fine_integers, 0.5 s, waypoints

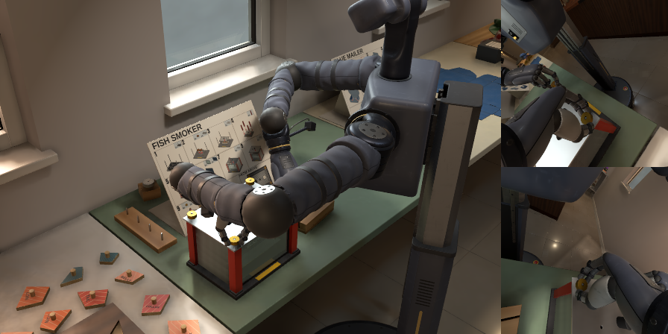R 265 109 186, 0 -1 -100, -64 77 -1, 18, tips 15 30 124, 24 62 126, 6 62 125, -10 41 58, -22 41 53. L 352 312 185, 0 0 -100, 75 66 0, 18, tips 16 -29 124, 24 -61 126, 6 -62 125, -10 -41 58, -21 -40 53. Base. Camera -74 1307 1062, 30 -79 -53, -94 -35 -1
26450,10921,18615,10756,-29483,108,1750,1474,2998,12401,2444,6249,12557,606,6246,12530,-961,4059,5788,-2151,4063,5294,35159,31168,18503,-13019,-28591,58,1756,1611,-2922,12432,2388,-6131,12572,569,-6224,12522,-970,-4077,5800,-2145,-4050,5275,0,0,0

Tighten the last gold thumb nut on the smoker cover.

26385,10836,18618,-2762,-31292,-45,247,1672,4332,12008,2214,5389,12350,543,5548,12251,-1011,4143,5647,-2148,4154,5133,35205,31052,18486,-23983,-20302,-21,248,1581,-4365,12025,2247,-5347,12327,552,-5604,12253,-972,-4160,5682,-2136,-4127,5181,6,1,-1
